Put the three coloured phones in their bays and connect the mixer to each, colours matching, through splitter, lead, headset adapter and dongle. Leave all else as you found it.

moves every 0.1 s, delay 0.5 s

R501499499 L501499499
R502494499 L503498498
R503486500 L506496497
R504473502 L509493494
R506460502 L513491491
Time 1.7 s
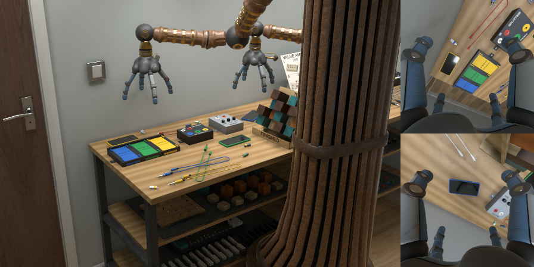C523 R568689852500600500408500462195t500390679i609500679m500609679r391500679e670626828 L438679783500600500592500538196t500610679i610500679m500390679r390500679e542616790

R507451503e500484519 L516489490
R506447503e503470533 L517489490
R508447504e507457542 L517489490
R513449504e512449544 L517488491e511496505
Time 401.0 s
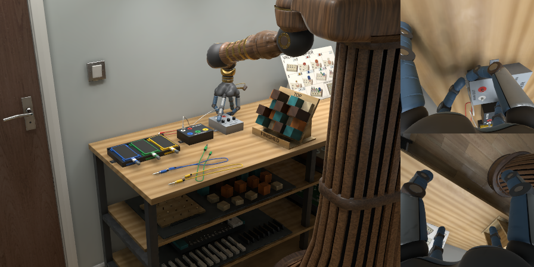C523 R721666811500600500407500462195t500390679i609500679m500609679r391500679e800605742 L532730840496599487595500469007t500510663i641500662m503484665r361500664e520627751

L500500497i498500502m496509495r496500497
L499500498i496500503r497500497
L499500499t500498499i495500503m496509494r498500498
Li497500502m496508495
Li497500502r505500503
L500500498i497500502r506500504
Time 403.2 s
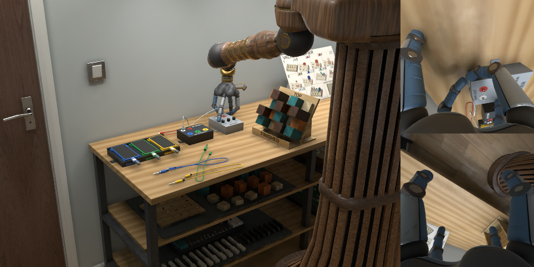C523 R721666811500600500407500462195t500390679i609500679m500609679r391500679e800605742 L532730841496599486595500469003t500510663i624500673m502487663r369500669e521627752

L502500500
L502500500
hold
hold
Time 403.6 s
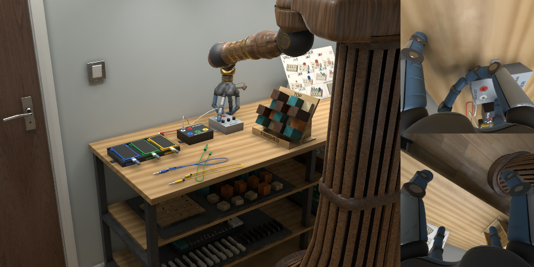C523 R721666810500600500407500462195t500390679i609500679m500609679r391500679e800605742 L532729841495599485595500469003t500509662i620500675m501487664r371500670e522627752

hold
L501499499
L501497500t500497498m498511491r507500504
L501492501m498511492
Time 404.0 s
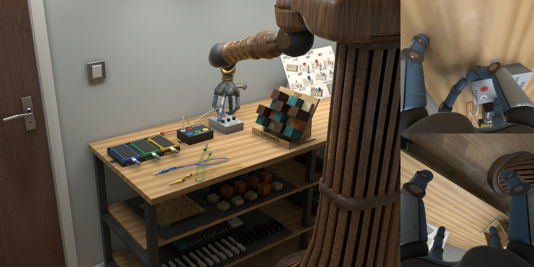C523 R721666810500600500407500462195t500390679i609500679m500609679r391500679e800605742 L532729842495599485595500469003t500509663i616500677m499487664r372500671e523627753

L500487501501501500500t501497498r506500503
L494485499502505499500m499509493r504500502
L486485497504511498500r503500501
L474488495507519496500m500506495r503500501e473493483
L465493492508525495500r503500501
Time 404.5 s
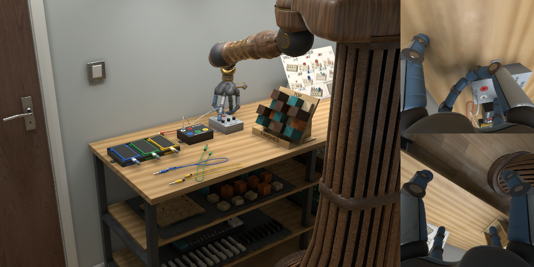C523 R721666811500600500407500462195t500390679i609500679m500609679r391500679e800605742 L532729842495599486595500469003t500510663i616500677m499487663r373500672e523627753

L462498487507525496500m500506496r503500501
L463501483505523497500
L464504480502520498500e481501479
L466507478500516499500
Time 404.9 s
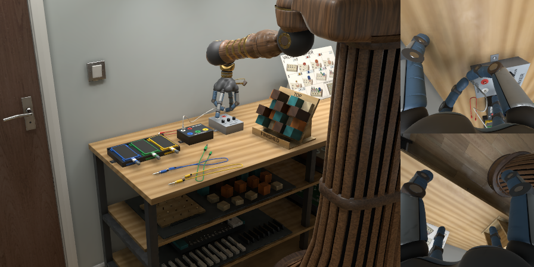C523 R722666811500600500407500462195t500390679i609500679m500609679r391500679e800605742 L530723843495599489592500461002t500511664i616500677m499490662r380500675e517624750

L470510480500512500500t500495496m500505497
L476514482500509500500t500494495m501505497
L482516487500506500500
L487517491
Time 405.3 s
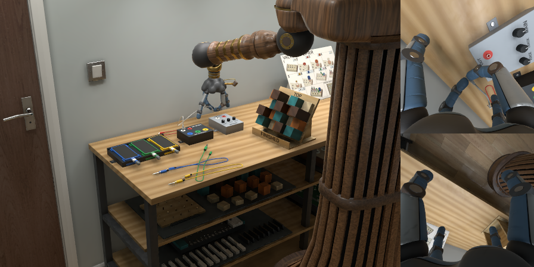C523 R721666810500600500407500462195t500390679i609500679m500609679r391500679e800605742 L514722838500600500571500430002t500511664i616500677m499489662r384500677e503624738

L494515495e505506504
L498512497500500501500
L499508499500500501500
L500506498
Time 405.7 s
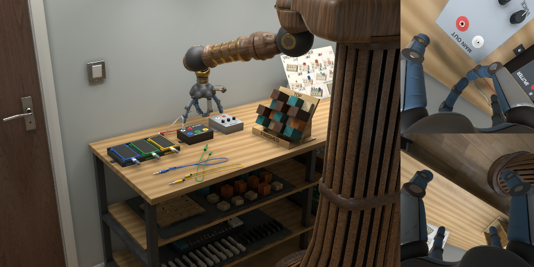C523 R721666810500600500407500462195t500390679i609500679m500609679r391500679e800606742 L501727830501600500555500417003t500511664i616500677m499489662r384500677e497626730

hold
hold
hold
hold
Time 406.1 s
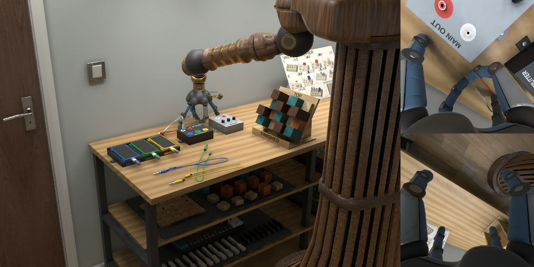C523 R721666811500600500407500462195t500390679i609500679m500609679r391500679e800605742 L497733828500600500553500415003t500511664i616500677m499489663r384501677e497628729

hold
hold
hold
Lt500495496i501500500r499499500
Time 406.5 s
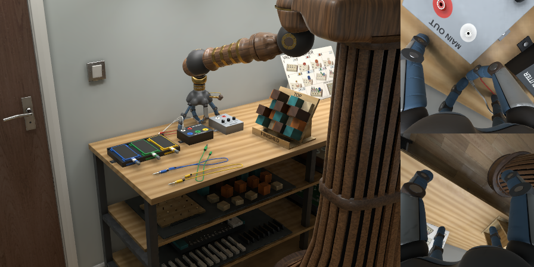C523 R721666810500600500407500462195t500390679i609500679m500609679r391500679e800605742 L497734828500600500553500415003t500511664i616500676m499489663r383501676e498629729

Lt500496497i502500499m501504497r498499499
L499505498t500499497i506500497m501501498r491499496
L499506498t500505498i518500490m501495499r487499493
Lt500510499i523500486m501491500r481499489
Li513500492m500490501r479500486
Li513500489r480500484
Li508500493m500497501r489500490
L500497498i507500494r497500497
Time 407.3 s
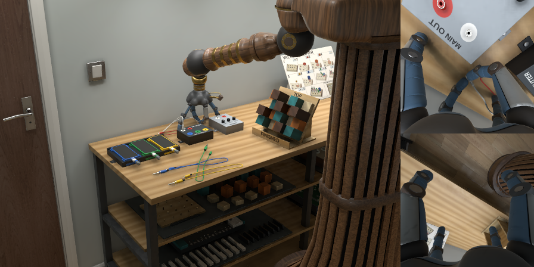C523 R721666810500600500407500462195t500390679i609500679m500609679r391500679e800605742 L497734828500600500553500415003t500511663i621500674m499488662r379501674e498629730

L500496498r496500496
L500494499r495500496
L499491499
L495488496r498500498
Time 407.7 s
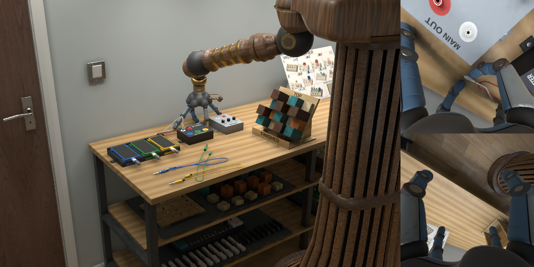C523 R721666811500600500407500462195t500390679i609500679m500609679r391500679e800605742 L497736828500600500553500415022t500521663i641500661m500479663r355500659e498630729

L491486493
L490487492
L490489492
L494493495
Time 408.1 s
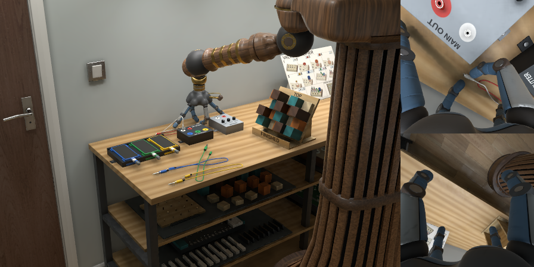C523 R721666810500600500407500462195t500390679i609500679m500609679r391500679e800605742 L497734828500600500553500415023t500521663i646500657m500479663r354500658e498629729

hold
hold
hold
hold
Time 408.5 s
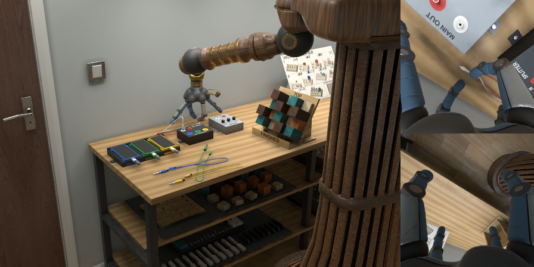C523 R721666810500600500407500462195t500390679i609500679m500609679r391500679e800605742 L494729826500600500553500415023t500521663i646500657m500479663r354500657e494627726

L499499498
hold
hold
L499500499
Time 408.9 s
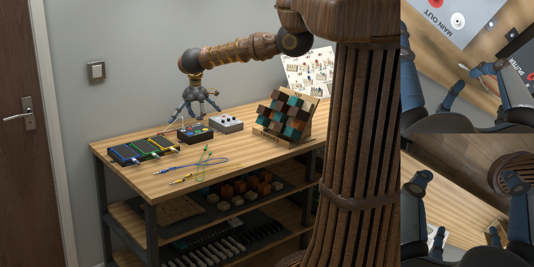C523 R721666811500600500407500462195t500390679i609500679m500609679r391500679e800605742 L493727825500600500553500415023t500521663i646500657m500479663r354500657e493626725

hold
hold
hold
L500499498
hold
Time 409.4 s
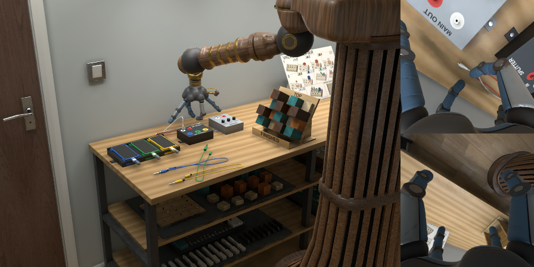C523 R721666810500600500407500462195t500390679i609500679m500609679r391500679e800605742 L493727825500600500553500415023t500521663i646500657m500479663r354500657e493626725

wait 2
L503502501500499500500
L506505504500497500500e508502510
L509507506500495500500e510502512
L509508507500495500500
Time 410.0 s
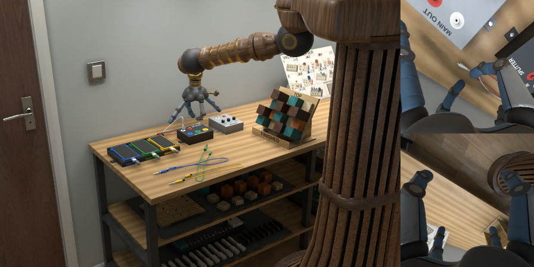C523 R721666810500600500407500462195t500390679i609500679m500609679r391500679e800605742 L492727825500600500553500415023t500521663i646500657m500479663r354500657e493626724

L507510504500497500500
L504511501501498500500
L501512499
L500510499
L500507499500500500500
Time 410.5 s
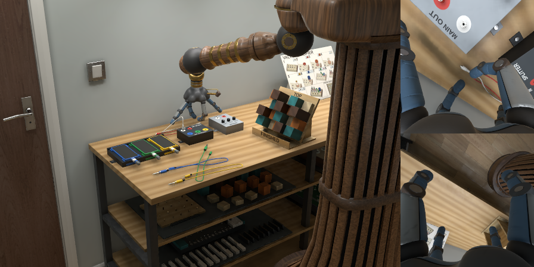C523 R721666810500600500407500462195t500390679i609500679m500609679r391500679e800605742 L495730827500600500557500418023t500521663i646500657m500479663r354500657e495626727

L500504499
hold
hold
hold
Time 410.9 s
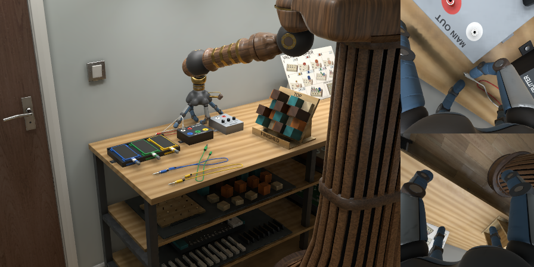C523 R721666811500600500407500462195t500390679i609500679m500609679r391500679e800605742 L497735828500600500560500420023t500521663i646500657m500479663r354500657e498630729

hold
L500501498
Lt500497500m501503500
Lt500495500m500505500
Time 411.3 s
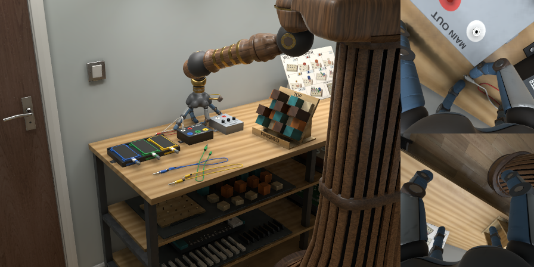C523 R721666811500600500407500462195t500390679i609500679m500609679r391500679e800605742 L497737829500600500560500420022t500521663i646500657m500479663r354500657e499631730

L499502499
Lt500496500m500505500
L500502498t500496501m500504501
Lt500496501m500504501
Lt500496501m500504501
Lt500500499i499500501m500502498r501500501
Lt500497496i495500504m500507494r506500505
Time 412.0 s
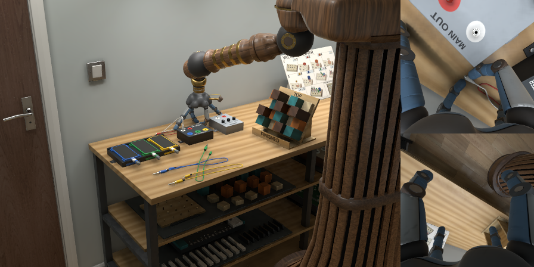C523 R721666810500600500407500462195t500390679i609500679m500609679r391500679e800605742 L497737829500600500560500420014t500516662i646500657m500483662r354500657e499631730

Lt500493493i493500506m500512489r507500506
L500502499t500492494i492500506m500513490r508500506
Lt500494496i492500506m500510493r508500506
L500502498t500497499i492500506m500506497r508500506
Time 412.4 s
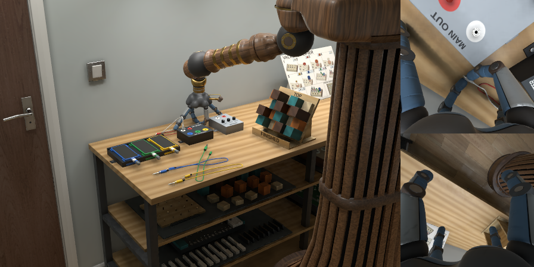C523 R721666810500600500407500462195t500390679i609500679m500609679r391500679e800605742 L497737828500600500560500420006t500512663i646500657m500487663r354500657e499631730

Lt500499500i492500506m500502500r508500506
Lm500502499
hold
hold
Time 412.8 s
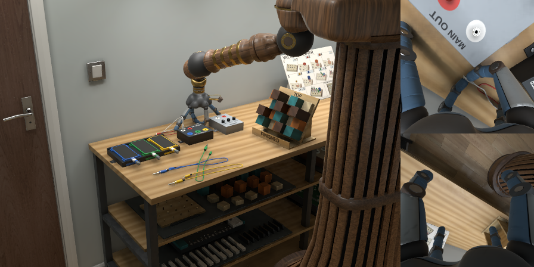C523 R721666811500600500407500462195t500390679i609500679m500609679r391500679e800605742 L497738828500600500560500420003t500511660i642500661m500489660r357500660e500631730

Lt500498499i495500504r506500505
hold
hold
L500503499i496500503r507500505
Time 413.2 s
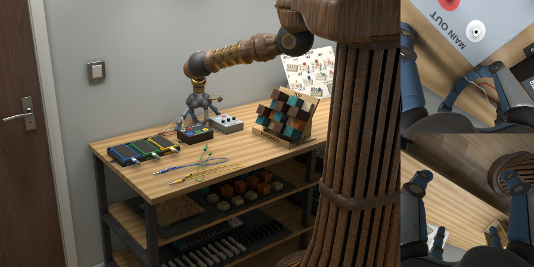C523 R721666810500600500407500462195t500390679i609500679m500609679r391500679e800605742 L497737828500600500560500420004t500512662i639500663m500488661r359500661e500631730

hold
Li497500502r506500504
Lr506500505
Li496500503
L500502498r506500505
L500501498
L500500498r504500503
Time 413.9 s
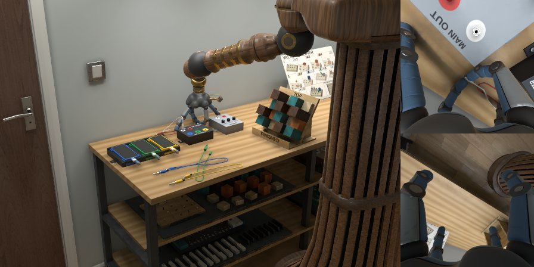C523 R721666810500600500407500462195t500390679i609500679m500609679r391500679e800605742 L497737828500600500560500420004t500512662i639500663m500488661r359500662e500631730

L500495498
L501489499
L502482500500499500500r504500503
L505477501499497500500
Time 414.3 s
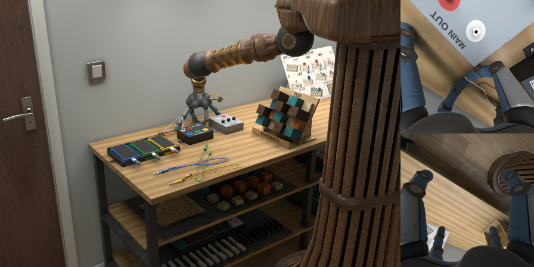C523 R721666810500600500407500462195t500390679i609500679m500609679r391500679e800605742 L497737828500600500560500420004t500512662i639500663m500488661r359500662e500631730

L513473505498492500500
L523472510497486501500e508485518
L535476514496482502500e516486527
L542480518495479503500e526491533
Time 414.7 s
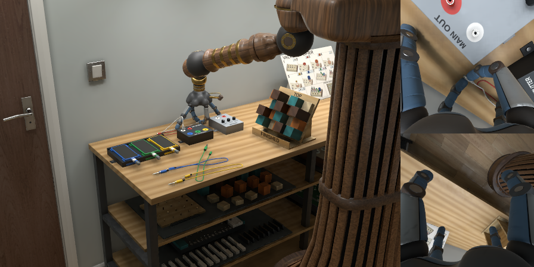C523 R721666811500600500407500462195t500390679i609500679m500609679r391500679e800605742 L497734829500600500560500420004t500512662i636500666m500488661r363500665e498630729

L547486519495478503500e533495536
L547491518496478503500e535498535
L540498514497482503500e533500530
L531503509497487502500
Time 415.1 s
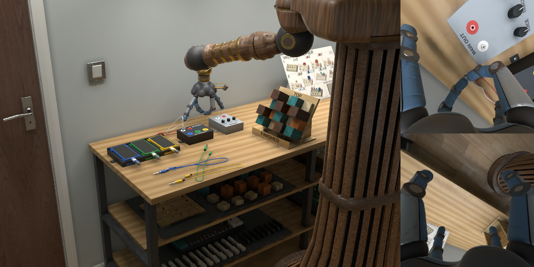C523 R721666810500600500407500462195t500390679i609500679m500609679r391500679e800605742 L505723832499600497572499431004t500512662i635500666m500488661r364500666e498625732

L518507504498492501500
L508510501500497501500
L502511499501499500500
L500511498
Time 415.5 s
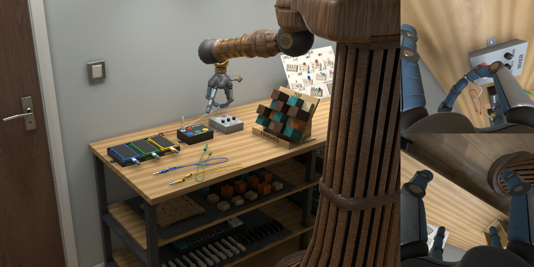C523 R722666811500600500407500462195t500390679i609500679m500609679r391500679e800605742 L526718840496599489591499459004t500512662i635500666m500488661r364500666e510621746

L499508498
L500504499
L500501499
Lm500503498
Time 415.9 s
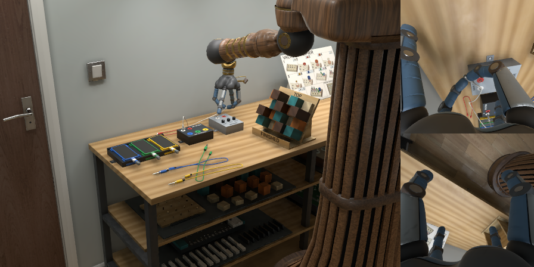C523 R721666811500600500407500462195t500390679i609500679m500609679r391500679e800605742 L533721842495599486595500468004t500512662i635500666m500488661r364500666e519623752

hold
hold
Li498500501m500504498r502500501
Lt500497498i496500503m500505497r505500503
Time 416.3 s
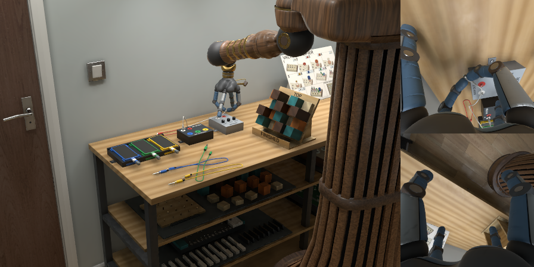C523 R721666810500600500407500462195t500390679i609500679m500609679r391500679e800605742 L533725842496599486595500469004t500512662i635500666m500488661r364500666e520625752

Li493500505r507500505
Li492500505r508500505
Lt500498499i493500504m500504498r508500505
Lm500503498
Lt500499499i497500502r504500502
Lt500499499i500500499m500501499r500500499
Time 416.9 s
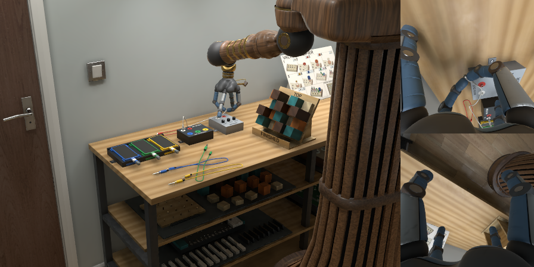C523 R721666810500600500407500462195t500390679i609500679m500609679r391500679e800605742 L533725842496599486595500469003t500512662i634500667m500489661r367500667e520626752

L500500499i503500498r496500498
L500501499i505500497r494500496
L499503498t500499500i506500497r494500497
L499503498i505500497r495500497
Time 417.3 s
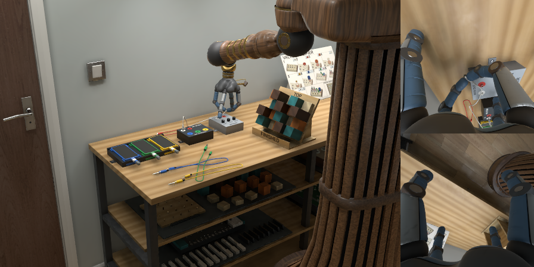C523 R721666810500600500407500462195t500390679i609500679m500609679r391500679e800605742 L533725842496599486595500469003t500512662i625500672m500489662r375500673e520625752

L499503499i504500497r495500497
L499503499i503500498
L499503498i503500498r497500498
L499503498
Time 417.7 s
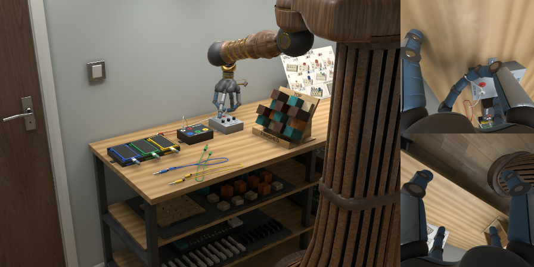C523 R721666810500600500407500462195t500390679i609500679m500609679r391500679e800605742 L533725842496599486595500469004t500512662i627500671m500488662r373500671e520626752

L499504497i502500499r498500498
L499504497i502500499r498500499
L499503497r498500499
L499502496
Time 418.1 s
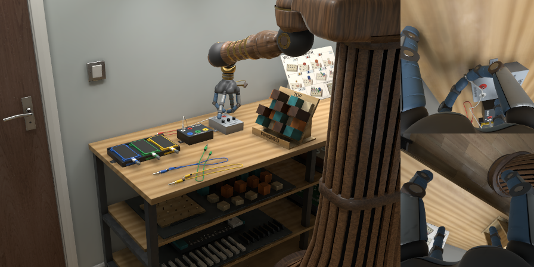C523 R721666810500600500407500462195t500390679i609500679m500609679r391500679e800605742 L532727842496599486595500468004t500511662i632500668m500488662r368500668e521627752

L499502496i501500499
L498502495m498501500r499500499
L498501494
L498501494
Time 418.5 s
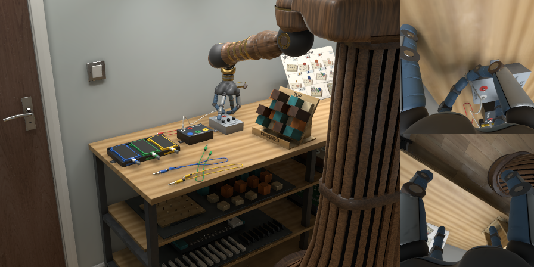C523 R721666810500600500407500462195t500390679i609500679m500609679r391500679e800605742 L532729842496599486595500469004t500512662i636500666m501488662r365500666e522628752

L498501494
hold
L500500496
hold
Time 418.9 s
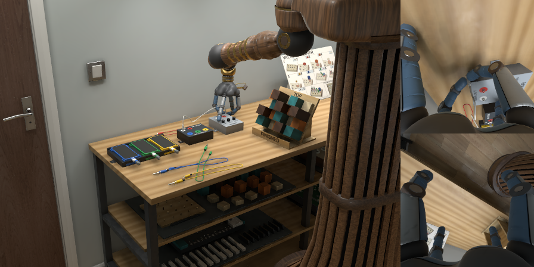C523 R721666811500600500407500462195t500390679i609500679m500609679r391500679e800605742 L532730841496599486595500468004t500512662i636500666m502488662r364500666e521628752

hold
hold
L498499497
Lt500499500m500504497r501500500
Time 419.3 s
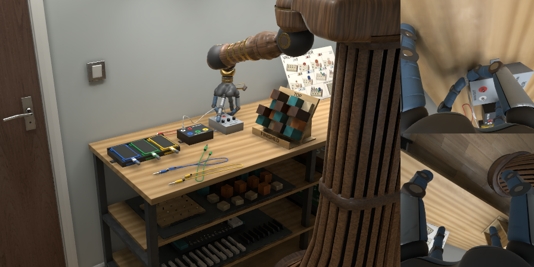C523 R721666811500600500407500462195t500390679i609500679m500609679r391500679e800605742 L532730840496599486595500468006t500512662i637500665m501486663r363500665e520629751

hold
hold
hold
hold
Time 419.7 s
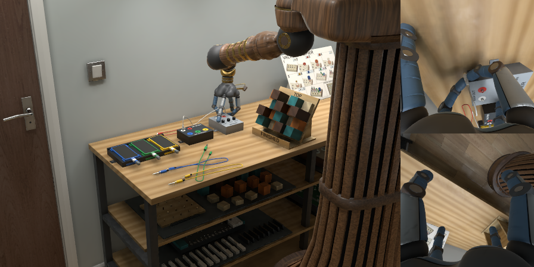C523 R721666810500600500407500462195t500390679i609500679m500609679r391500679e800605742 L532730840496599486595500468006t500512663i637500665m499486663r363500665e520629750

hold
hold
hold
L499499498
